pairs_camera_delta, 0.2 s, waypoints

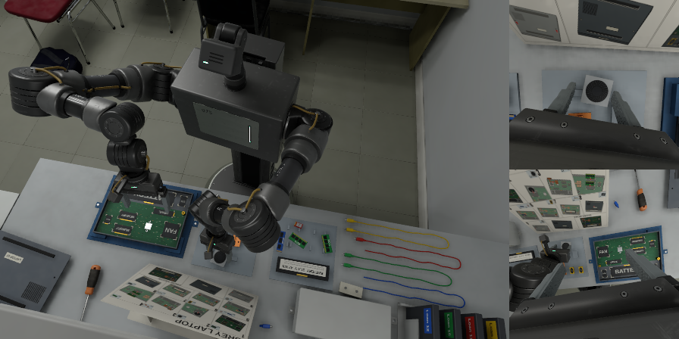R -310 103 944, 0 70 72, -99 -10 9, 110. L -125 309 1178, 2 73 69, -91 -28 32, 66. Base. Camera 1239, 0 -44 -90

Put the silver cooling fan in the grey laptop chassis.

R: position x=+0 y=+0 z=+0 | L: position x=-3 y=+1 z=+7 rotation rx=-0.2 ry=-0.1 rz=+0.0 | base forward=+0 left=+0 turn_left=+0.0
